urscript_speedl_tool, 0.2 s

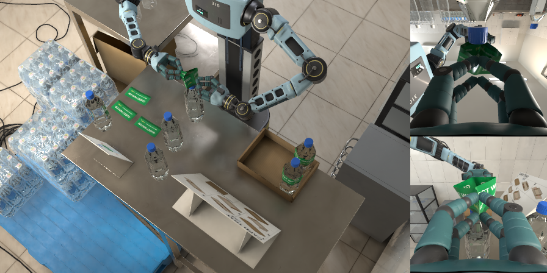R -184 1538 1119, 80 0 -60, -60 0 -80, 0, tips 18 -7 132, 19 8 133, -19 9 132, -19 -6 132. L -100 1533 1059, -80 -1 61, -61 0 -80, 0, tips 19 6 131, 19 -7 132, -19 -9 131, -19 5 131. Base. Camera 1840, -4 88 47, 100 5 0

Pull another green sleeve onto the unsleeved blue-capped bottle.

speedl(in_tool([-0.081, 0.003, -0.005, 0.00, 0.00, 0.00]), a=5) # right
rq_move(255) # right
set_thumb([0.000, 0.000, 0.000]) # right
set_index([0.000, 0.000, 0.000]) # right
set_middle([0.000, 0.000, 0.000]) # right
set_ring([0.000, 0.000, 0.000]) # right
speedl(in_tool([0.083, 0.001, 0.006, 0.00, 0.00, 0.00]), a=5) # left
rq_move(255) # left
set_thumb([0.000, 0.000, 0.000]) # left
set_index([0.000, 0.000, 0.000]) # left
set_middle([0.000, 0.000, 0.000]) # left
set_ring([0.000, 0.000, 0.000]) # left
set_base([0.000, 0.000, 0.00])
